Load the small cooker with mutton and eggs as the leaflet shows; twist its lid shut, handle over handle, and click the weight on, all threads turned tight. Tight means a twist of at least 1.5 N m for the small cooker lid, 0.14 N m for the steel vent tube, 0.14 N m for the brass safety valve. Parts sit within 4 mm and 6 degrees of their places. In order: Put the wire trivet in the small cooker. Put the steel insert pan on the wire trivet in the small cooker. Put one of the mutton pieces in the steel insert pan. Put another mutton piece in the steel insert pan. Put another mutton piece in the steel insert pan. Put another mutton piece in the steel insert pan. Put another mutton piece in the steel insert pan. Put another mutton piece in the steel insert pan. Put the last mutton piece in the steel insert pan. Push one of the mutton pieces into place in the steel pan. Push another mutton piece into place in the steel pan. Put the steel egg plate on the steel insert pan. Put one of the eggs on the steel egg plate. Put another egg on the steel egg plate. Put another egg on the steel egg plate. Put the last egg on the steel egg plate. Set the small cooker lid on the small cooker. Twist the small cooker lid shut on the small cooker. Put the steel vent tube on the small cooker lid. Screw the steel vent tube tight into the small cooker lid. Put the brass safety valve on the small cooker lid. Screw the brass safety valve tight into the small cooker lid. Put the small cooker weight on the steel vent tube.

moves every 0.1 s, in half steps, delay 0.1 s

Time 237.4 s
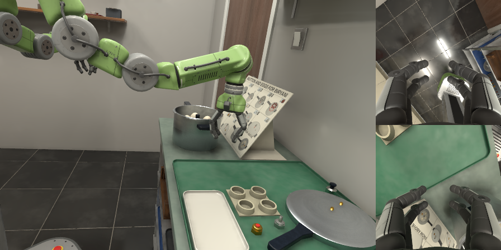C520 R543579447500600500405500532046t518469647i518531647m482531647r482469646e471529423 L373558585508598519591500459040t518528647i518472646m482472646r482528646e354526503

L499500498501498502500
L499502498501494502500
L499504498502492504500
L499506498500490504500
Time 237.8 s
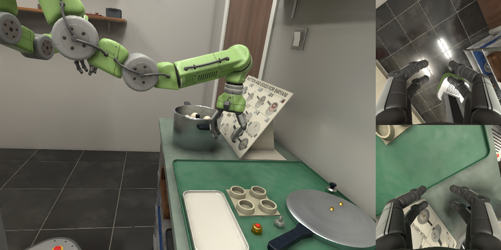C520 R543579447500600500405500532046t518469647i518531647m482531647r482469646e471529423 L373558585506598520593502462040t518528647i518472646m482472646r482528646e355526503

L501506497501486506500
L501506497504482507500
L501508497505480509500
L501510497505478511500
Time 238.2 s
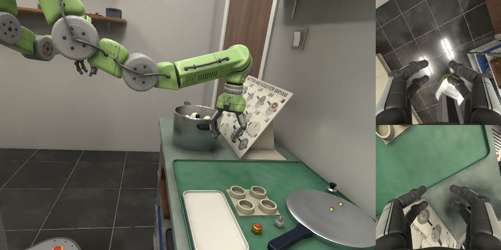C520 R543579447500600500405500532046t518469647i518531647m482531647r482469646e471529423 L373560585499598522596507473040t518528647i518472646m482472646r482528646e356527502

L499508498507476510500
L501508497510472511500
L501508497513470511500
L503506496515468512500
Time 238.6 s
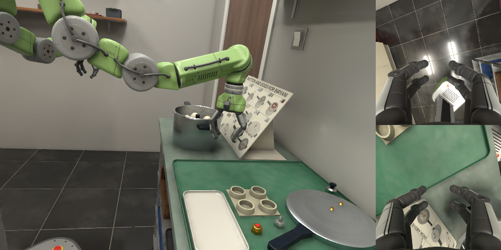C520 R543579447500600500405500532046t518469647i518531647m482531647r482469646e471529423 L373562585486595527598516493040t518528647i518472646m482472646r482528646e358529500

L503502496518468513500
L503500496520466512500
L504496495526464511500
L507494496531464511500
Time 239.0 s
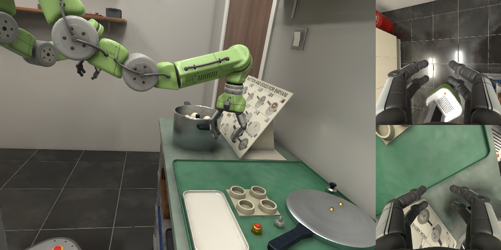C520 R543579447500600500405500532046t518469647i518531647m482531647r482469646e471529423 L373562585471589535595523520040t518528647i518472646m482472646r482528646e360532497

Re503502501 L509490495534464509500e511510481
L511484495539464507500e509510482
L512480494545466504500e507512478
Re502494504 L514474493549468504500
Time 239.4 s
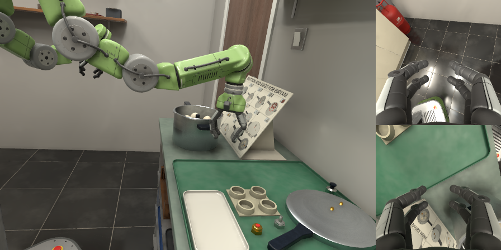C520 R543579447500600500405500532046t518469647i518531647m482531647r482469646e471529423 L375559584456576548585519548040t518528647i518472646m482472646r482528646e362535493

L519466493555470501500
L522462491559472497500
L524458490563476492500
L524450490568482488500
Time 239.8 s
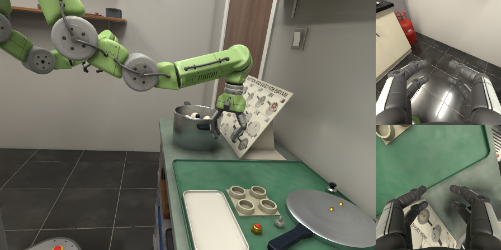C520 R543579447500600500405500532046t518469647i518531647m482531647r482469646e471529423 L380550583446553565574493567040t518528647i518472646m482472646r482528646e362538489

L527444491571488486500
L525440492572494483500
L525438496573500480500e487514480
L524436503570508480500e484512481
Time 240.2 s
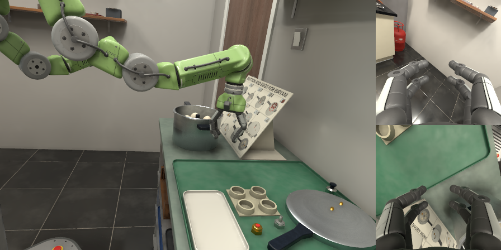C520 R543579447500600500405500532046t518469647i518531647m482531647r482469646e471528423 L386537582447522582567452557040t518528647i518472646m482472646r482528646e361542484

L524438512568518479500e480512483
L523444522564528480500e477514482
L521454532555536481500
L522468538543542483500
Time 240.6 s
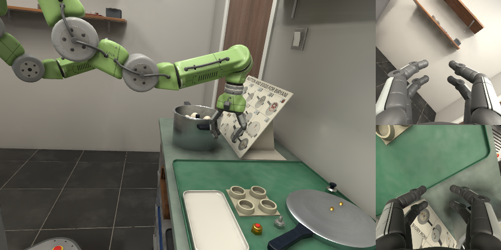C520 R543579447500600500405500532046t518469647i518531647m482531647r482469646e471529423 L392525586463490592564425518040t518528647i518472646m482472646r482528646e356544480

L521486541532546484500
L522500538523548484500
L525510532515550486500
L530518523507552492500e478504480
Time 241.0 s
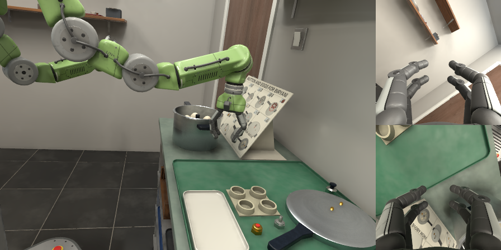C520 R543579447500600500405500532046t518469647i518531647m482531647r482469646e471529423 L398523594492476597555418484040t518528647i518472646m482472646r482528646e351547477

L534528514501552502500e479500477
L537538506499550516500e485498479
Re501500502 L538550500495546530500e489496483
L540564500492542545500
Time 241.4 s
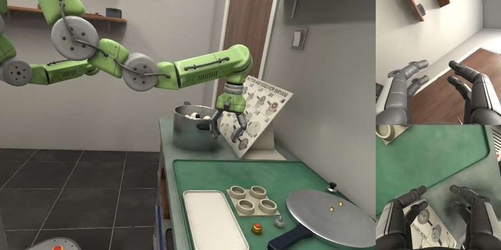C520 R543579447500600500405500532046t518469647i518531647m482531647r482469646e471529423 L408530596527477594554423466040t518528647i518472646m482472646r482528646e348547473

L538578499489540553500
L530592501485538555500
L521596501481538550500e509490513
L511594499476540541500e511494521
